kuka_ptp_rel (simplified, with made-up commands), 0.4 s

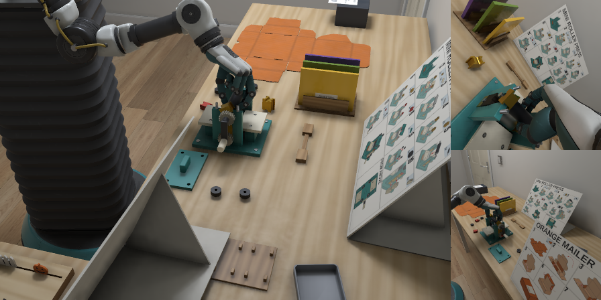R joints 21 7 87 -19 -75 7, 532 -363 101, -9 -33 -94, 97 -26 0, 22, tips 15 29 124, 24 65 126, 7 66 125, -10 43 56, -22 42 51. Torso joints 428. Base. Camera 521 -1348 720, -1 79 -61, 100 0 -1

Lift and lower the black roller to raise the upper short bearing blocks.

PTP_REL {A1 -1.17, A2 -0.17, A3 -2.30, A4 -0.49, A5 3.05, A6 1.32}
GRIP(6.9)
